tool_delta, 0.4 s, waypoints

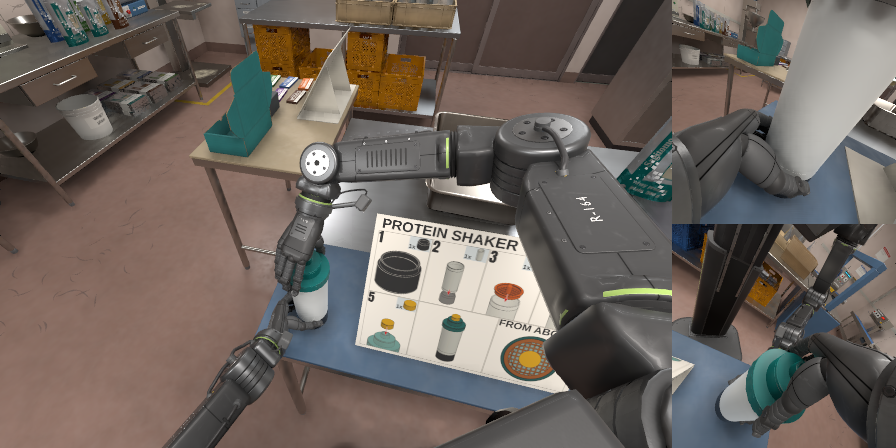R -53 471 316, 0 100 -1, -48 -1 -88, 81, tips 13 -13 103, 17 88 105, 3 85 105, -11 81 102, -23 82 89. L -58 627 317, 76 50 41, 48 0 -88, 65, tips 14 -1 104, 18 -78 106, 4 -79 105, -10 -77 102, -23 -76 91. Base. Camera 662, 0 73 68, 100 0 0

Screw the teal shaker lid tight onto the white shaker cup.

R500499503502500567487t500540503i499480504m500488500r500494501l500500500 L497500501501500499486t498463495i499518500m500511500r501506500l500500500 B500500500
